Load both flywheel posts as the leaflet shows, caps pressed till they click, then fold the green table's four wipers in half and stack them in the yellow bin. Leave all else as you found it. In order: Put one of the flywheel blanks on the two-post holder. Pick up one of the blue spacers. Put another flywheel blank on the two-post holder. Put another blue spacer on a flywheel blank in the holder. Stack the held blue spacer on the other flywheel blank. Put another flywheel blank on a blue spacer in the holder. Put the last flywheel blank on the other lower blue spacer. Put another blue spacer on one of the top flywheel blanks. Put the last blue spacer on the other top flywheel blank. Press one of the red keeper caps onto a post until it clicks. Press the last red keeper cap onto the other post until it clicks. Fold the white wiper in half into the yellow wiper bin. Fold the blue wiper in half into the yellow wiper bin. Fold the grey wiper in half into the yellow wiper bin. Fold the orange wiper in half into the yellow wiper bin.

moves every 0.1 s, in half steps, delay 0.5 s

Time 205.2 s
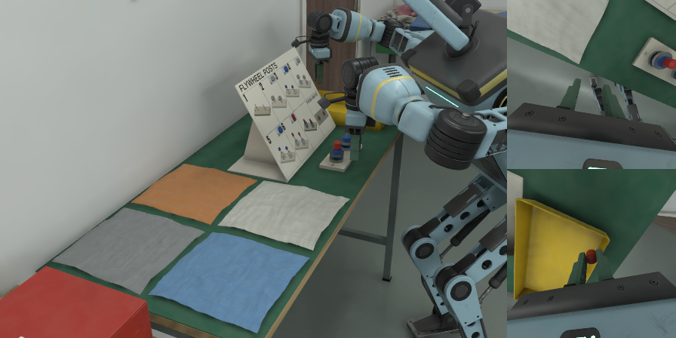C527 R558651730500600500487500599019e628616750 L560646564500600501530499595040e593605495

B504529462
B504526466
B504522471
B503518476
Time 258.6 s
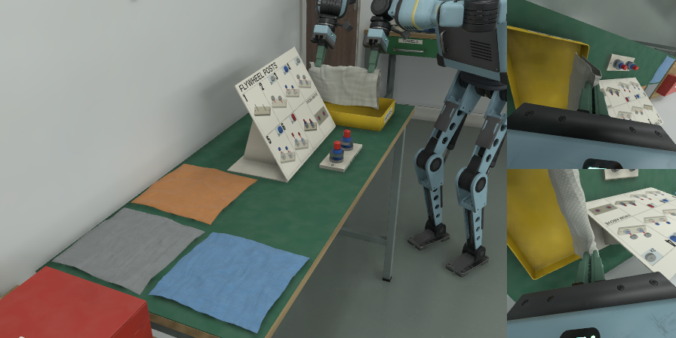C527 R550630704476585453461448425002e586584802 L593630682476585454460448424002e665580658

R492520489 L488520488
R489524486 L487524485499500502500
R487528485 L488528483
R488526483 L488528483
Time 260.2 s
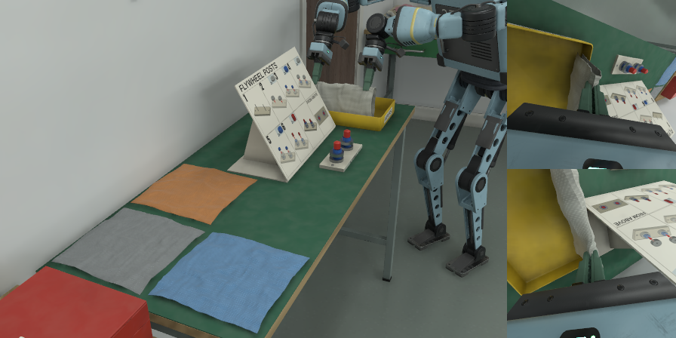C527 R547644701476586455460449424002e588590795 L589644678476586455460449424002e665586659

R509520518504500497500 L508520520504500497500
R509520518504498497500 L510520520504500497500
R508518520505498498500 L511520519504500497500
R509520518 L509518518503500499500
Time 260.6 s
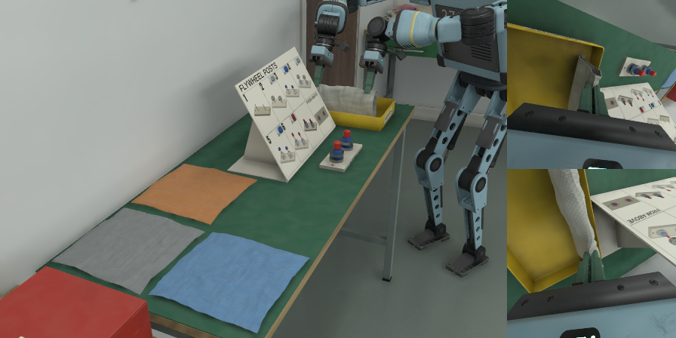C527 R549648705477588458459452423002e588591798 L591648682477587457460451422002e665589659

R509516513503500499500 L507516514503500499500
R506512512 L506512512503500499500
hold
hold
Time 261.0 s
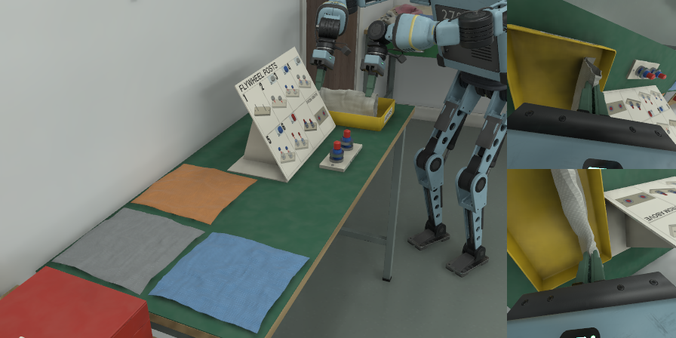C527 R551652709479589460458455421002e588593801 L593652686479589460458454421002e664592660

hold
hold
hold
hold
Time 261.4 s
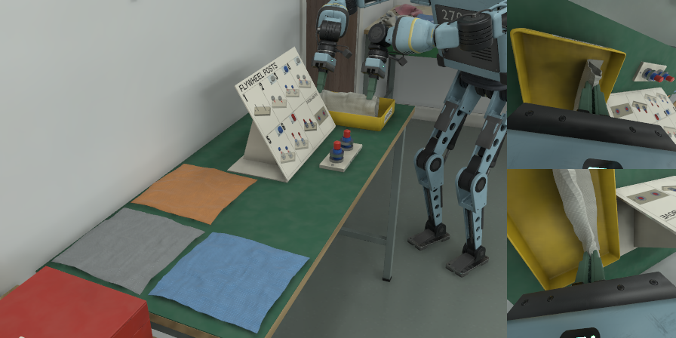C527 R552655712479590462458456420002e588594804 L595655689479590461458456421002e664594661

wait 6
R503504504501500498500 L503506504503498499500
R505508509503500499500 L506510507
R506514512504500497500 L506514512503500499500
R507516514504500497500 L508516517504500497500
R508518517505500498500 L509518518504500495500
R509518518505500498500 L509518518505500498500
R510520516504500497500 L508518515505500498500
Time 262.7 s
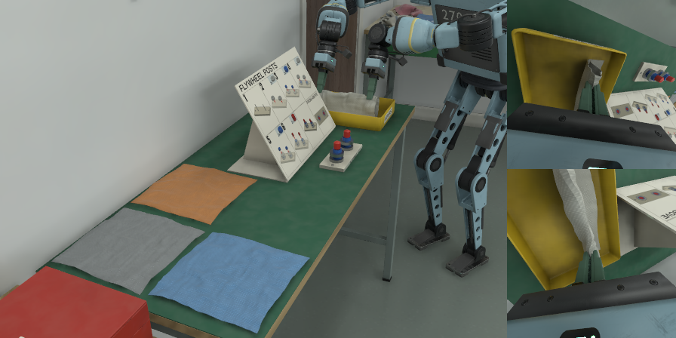C527 R553656712480590462458457420002e588594804 L595656689480590462458457420002e664594661

R510520516504500497500 L508518515504500497500
R508518517505500498500 L509518518504500497500
R508516517505500498500 L509518518505500498500
R509516513505500498500 L508516515505500498500
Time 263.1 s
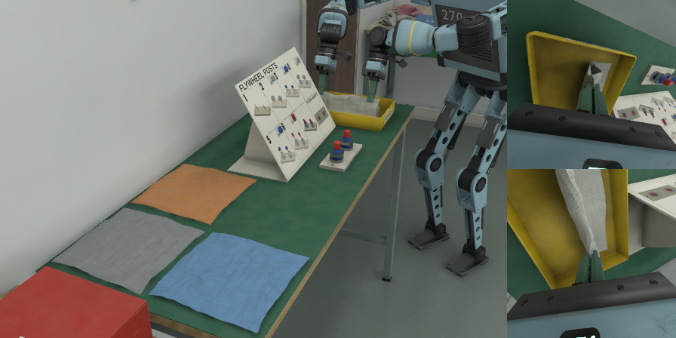C527 R554659715481592465457460419002e588595805 L596659693482591464458460419002e664596663

R507516512504500497500 L506514512505500498500
R506514512504500497500 L506514512505500498500
R506512512505500498500 L506514512504500497500
R506512510505500498500 L506512512504500497500
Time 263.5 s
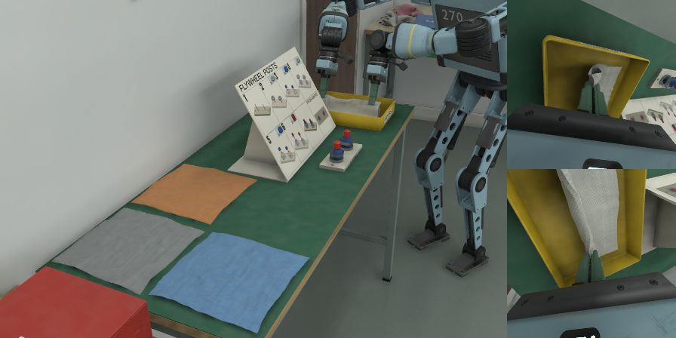C527 R556663719483593468456463418002e588596807 L598663696483593467457463418002e664599664

R506512510504500497500e500496500 L506512510504500497500
R505510509504500497500 L505510509504500497500
R502506505 L504508506503500499500
R503506504
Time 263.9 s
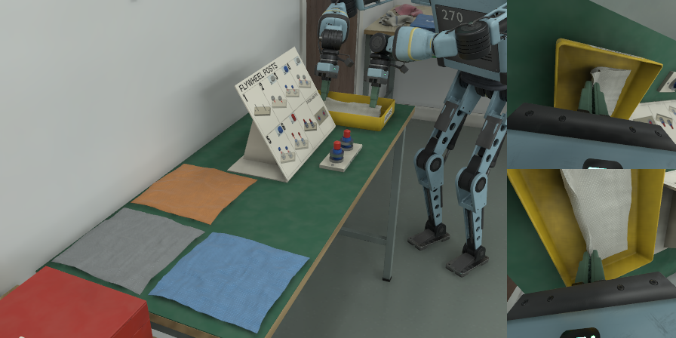C527 R558666722484594470456467417002e588598808 L600667699484594471456467416002e665601664

hold
hold
L499500502
hold
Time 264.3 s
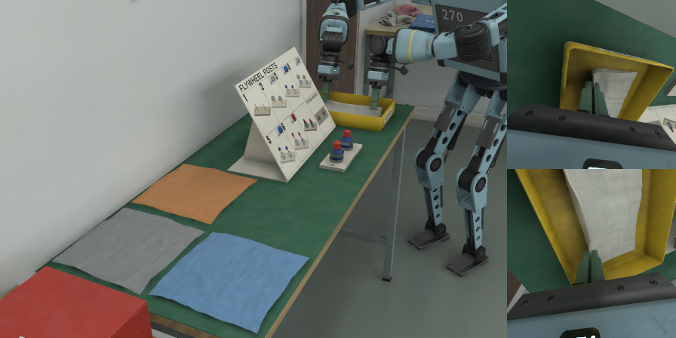C527 R559669724486595474455470416002e588597808 L601669701486595473456470416002e665602665

hold
hold
R500500500500500500520 L500500500500500500520
hold
hold
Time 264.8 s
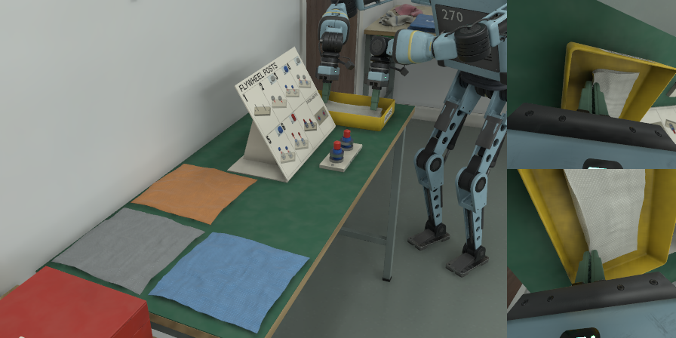C527 R559669724486596474455470416002e588597809 L601670702486595474456470415002e665603665

hold
hold
hold
R500494500 L500494500503500499500
R500486500503500499500 L500486500
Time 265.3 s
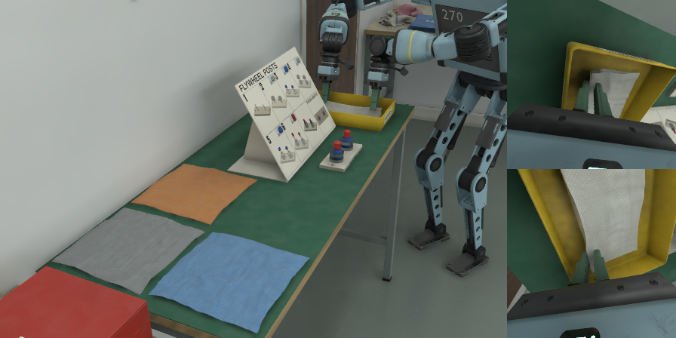C527 R559669724486596474455470416018e588597809 L601670702486595473456470415018e665603665

R500476500503500499503 L500476500503500499503
R502472501503500499504 L502470501503502499504
R501468503503500499500 L502468501503502499500
R501466503504500497500 L502464501504500497500
R508456502505502498500 L505454498504502497500
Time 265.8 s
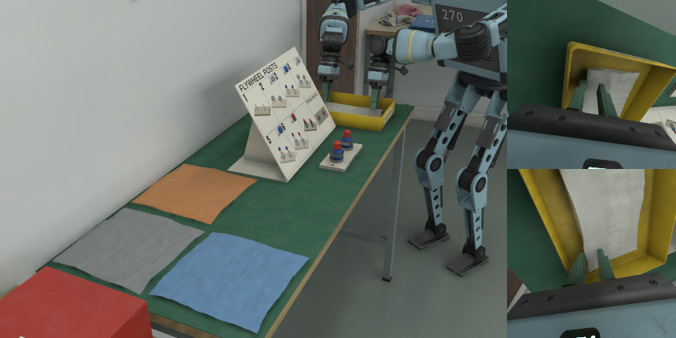C527 R559669724486596474455471416022e588597809 L601669702487596475456471415022e665603665

R513444502506504496503 L510444494506504496503
R513438500506506496500 L511438492506506496500
R513440500506504496500 L511442492506506496500
R513452502505504498500 L507452494
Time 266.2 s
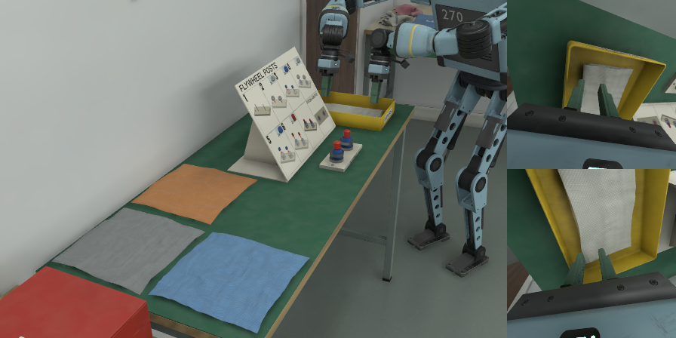C527 R559663724487596476455473415026e588594809 L602663702487596476455473415026e665600663

R509466500505504498500e498476495 L507466494504502497500
R504482500 L504484497
L500496500
hold
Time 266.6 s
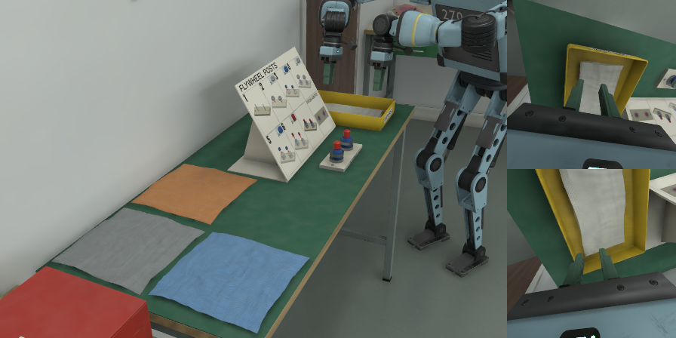C527 R562650724489597481451478416029e587589808 L603650701489598481451478416029e666594659

hold
hold
hold
R514500498500504500503 L511500492501504498503
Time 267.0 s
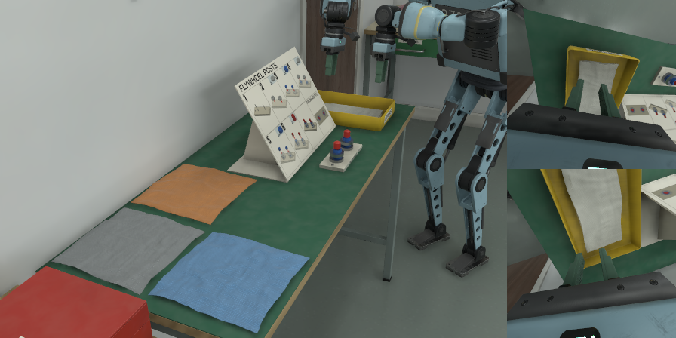C527 R564643724490598484450481416029e586584807 L605644700490598484450481416029e667591657

R531500495503510499504 L524498483504510497504
R550498493506514496500 L536496471505516498500
R564496491506518496503 L546496464506520496503
R570496491506520496500 L549498461507520494500
R570496491507522494500 L548498463505520494500
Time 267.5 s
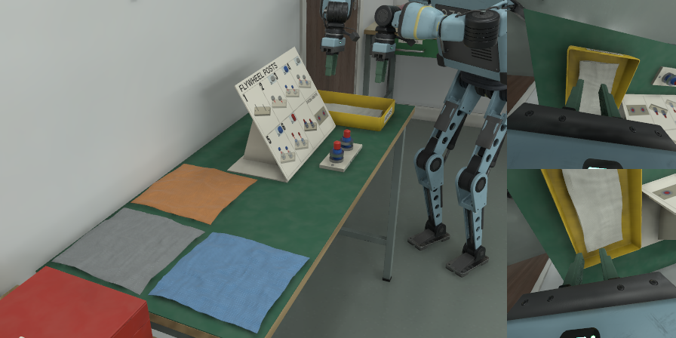C527 R564644724490598484450481416029e586584807 L605644700490598483450481416029e667591657

R570496489505522494500e502494472 L547496462505520494500
R570496489505520494504 L547496462505520494504
R572496488505520494500 L547496462505522494500
R574496489505522494503 L546496464506522492503
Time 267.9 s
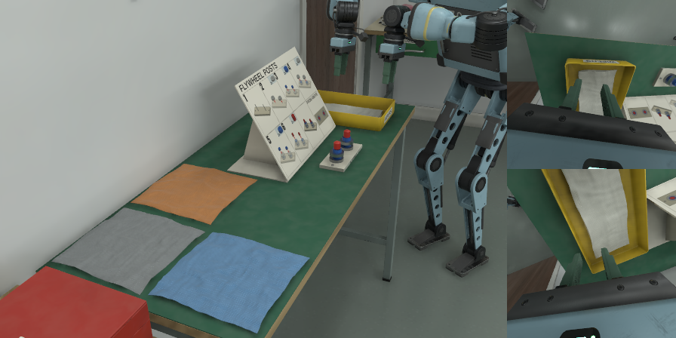C527 R574643723491599488441484421036e586584805 L612643694490599488440485421036e674591648

R572498488505522494500 L546496464506520492500
R570498487505520494500 L544496468505520494500
R558498490505516494500 L536498475503516495500
R541498493503512495500 L525498481503512495500
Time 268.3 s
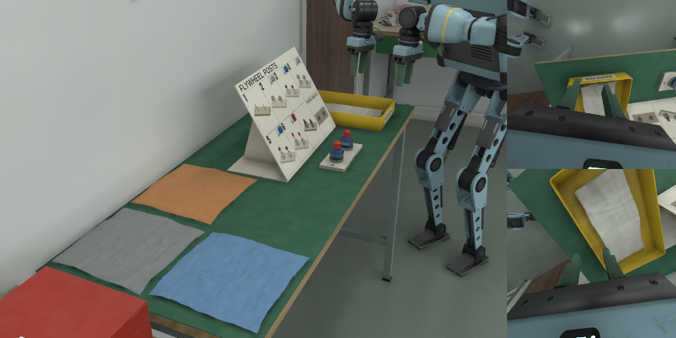C527 R590642720493600493428491431040e587584799 L623642686493600493428491431040e684590639

R520498496 L511498490
R504500500
hold
hold
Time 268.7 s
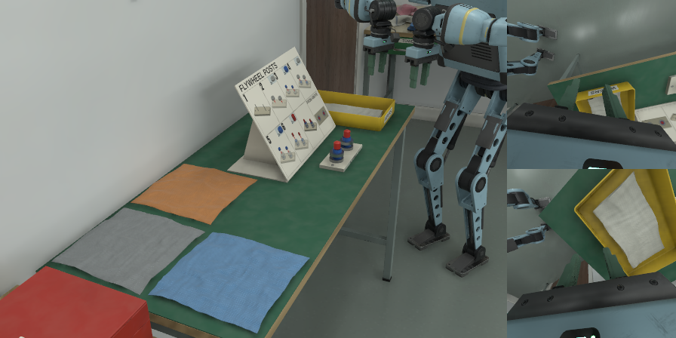C527 R606642718498600498418497443043e588585792 L633641678498600499417497444043e695590632

R500500500 L500500500
hold
B501502499
B501503499
